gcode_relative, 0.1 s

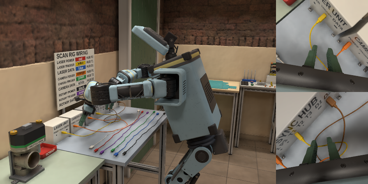R 558 -89 913, 35 -23 -91, -56 -83 0, 26. L 555 273 916, 35 25 -90, 57 -82 0, 26. Base. Camera -290 1531 1454, 35 -91 -23, -93 -36 1

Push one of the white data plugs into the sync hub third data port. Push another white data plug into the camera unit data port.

T1 G91 G1 X-9.1 Y-20.2 Z0.0 A-0.1 B0.1 C-4.2 S25.7
T2 G91 G1 X-9.8 Y6.3 Z0.0 A-0.2 B0.1 C4.0 S25.7
